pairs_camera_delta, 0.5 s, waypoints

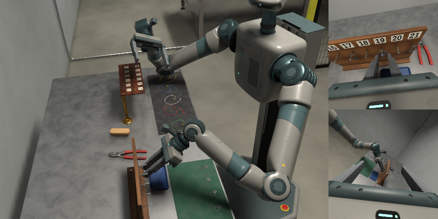R -53 -205 1443, 19 74 -64, -91 -12 -40, 128. L -72 237 1292, -70 63 35, -14 -59 79, 29. Camera 1067, -5 -80 -60

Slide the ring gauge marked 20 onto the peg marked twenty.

R: position x=+0 y=+0 z=+0 rotation rx=+0.0 ry=+0.0 rz=+0.0 | L: position x=+0 y=+0 z=+0 rotation rx=+0.0 ry=-0.1 rz=+0.1 grip=-21
